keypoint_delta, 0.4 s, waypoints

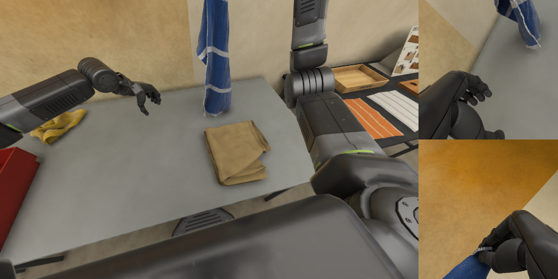R 16 -17 602, -57 48 67, -50 -85 19, 0, tips 15 39 125, 22 51 126, 4 51 127, -12 47 122, -28 49 109. L -239 413 444, 0 100 0, -42 0 -91, 58, tips 15 -10 124, 21 -83 125, 4 -83 125, -13 -83 122, -27 -86 109. Base. Head -14 54. Camera 596, 1 83 56, 100 -1 0

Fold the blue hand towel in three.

R476470489494484509498482509t507543475i496474487m502485491r500501500l500501500 L500500500502500504498500496i500499500m500499500r500500500l500500500 B500500500
